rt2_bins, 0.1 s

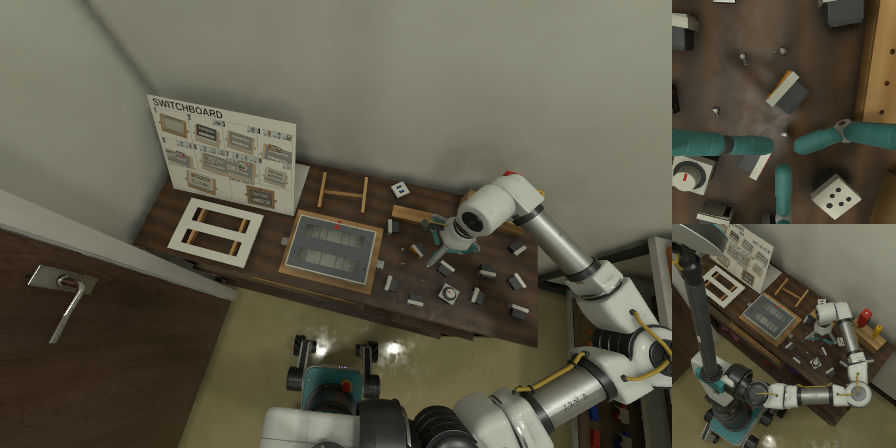R 525 -272 48, 0 0 -100, 79 -61 0, 21, tips 0 -17 167, 14 8 168, -15 8 168. Base. Camera 273 -3 861, 36 4 -93, 9 -100 -1

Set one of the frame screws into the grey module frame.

0 129 127 127 128 128 126 225 128 128 128 128 128 128 128 128 128 128 128 128
